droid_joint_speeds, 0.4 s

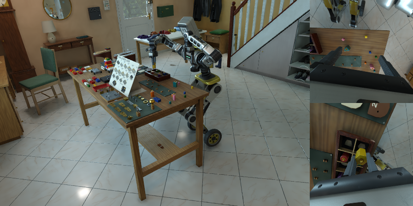R joints 137 63 -121 117 -66 92 98, 362 -271 921, 1 1 -100, -75 -66 -1, 29. L joints 139 63 -85 122 -41 115 -108, 240 240 1052, 0 0 -100, 0 100 0, 110. Torso joints 253. Base. Camera 1158 1874 1609, -30 -84 -45, -92 37 -8

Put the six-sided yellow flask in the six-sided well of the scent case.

[-0.20, 0.06, -0.17, 0.14, -0.26, -0.28, 0.05, 1.00, 0.00, 0.01, 0.00, 0.02, 0.00, -0.01, 0.00, 0.00, 0.004, 0.000, 0.000, 0.000]
